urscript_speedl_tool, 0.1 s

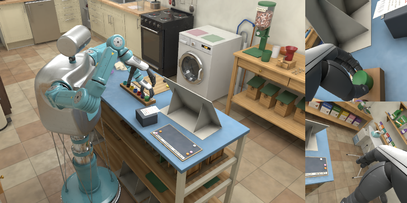R -57 602 1093, 0 100 0, 99 0 -15, 96, tips 15 -12 123, 21 106 124, 4 106 125. L -46 1033 1651, 0 100 0, -95 0 32, 28, tips 15 -25 124, 24 -68 125, 7 -68 125. Base. Camera 1090, 0 55 84, 100 0 0

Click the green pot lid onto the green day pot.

speedl(in_tool([0.000, 0.000, 0.000, 0.00, 0.00, 0.00]), a=5) # right
rq_move(0) # right
set_thumb([0.000, 0.000, 0.000]) # right
set_index([0.000, 0.000, 0.000]) # right
set_middle([0.000, 0.000, 0.000]) # right
speedl(in_tool([0.003, 0.001, 0.014, 0.00, 0.00, 0.00]), a=5) # left
rq_move(219) # left
set_thumb([0.000, 0.000, 0.000]) # left
set_index([0.000, 0.000, 0.000]) # left
set_middle([0.000, 0.000, 0.000]) # left
set_base([0.000, 0.000, 0.00])
